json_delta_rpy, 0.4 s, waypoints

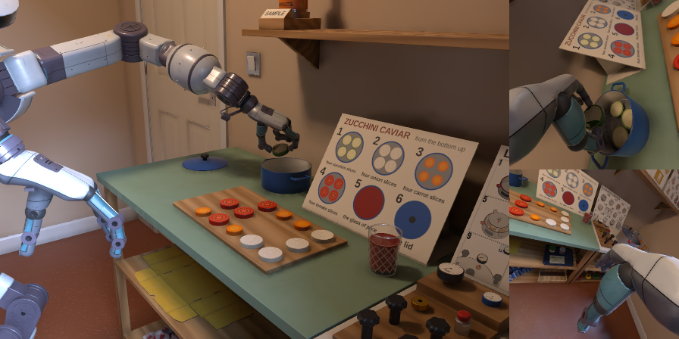R 491 -490 186, 0 0 -100, 100 0 0, 119, tips 21 -14 152, 30 130 154, 6 130 155. L 939 252 125, 27 27 -92, -90 41 -14, 33, tips 23 -22 140, 23 -95 141, 9 -54 84. Base. Camera 731 -1199 543, 8 95 -32, 100 -9 0

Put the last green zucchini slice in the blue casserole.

{"right": {"position": {"x": -0.1, "y": -0.7, "z": -0.2}, "rotation": {"roll": 0.1, "pitch": 0.0, "yaw": 0.0}}, "left": {"position": {"x": 44.2, "y": 24.3, "z": -20.0}, "rotation": {"roll": 5.9, "pitch": -2.8, "yaw": -10.4}, "grip": 0.25, "thumb": {"thumb_x": -0.7, "thumb_y": -1.4, "thumb_z": 0.4}, "index": {"index_x": 0.0, "index_y": 1.9, "index_z": -0.4}, "middle": {"middle_x": 0.0, "middle_y": 0.0, "middle_z": -0.7}}}
